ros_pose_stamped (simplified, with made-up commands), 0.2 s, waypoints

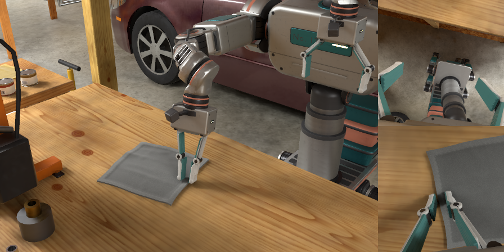R 746 -27 923, 25 7 -97, 27 -96 0, 20. L 386 161 1107, 0 0 -100, 0 -100 0, 144. Camera 1394 589 1552, -64 -60 -48, -68 73 -2
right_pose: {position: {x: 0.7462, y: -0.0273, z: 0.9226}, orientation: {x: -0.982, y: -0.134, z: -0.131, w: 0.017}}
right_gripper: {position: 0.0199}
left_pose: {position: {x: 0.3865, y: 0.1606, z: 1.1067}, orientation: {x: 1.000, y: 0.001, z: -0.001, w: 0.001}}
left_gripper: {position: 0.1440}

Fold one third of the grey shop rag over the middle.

right_pose: {position: {x: 0.7475, y: -0.0328, z: 0.9205}, orientation: {x: -0.982, y: -0.134, z: -0.131, w: 0.017}}
right_gripper: {position: 0.0074}
left_pose: {position: {x: 0.3867, y: 0.1606, z: 1.1070}, orientation: {x: 1.000, y: 0.001, z: -0.001, w: 0.001}}
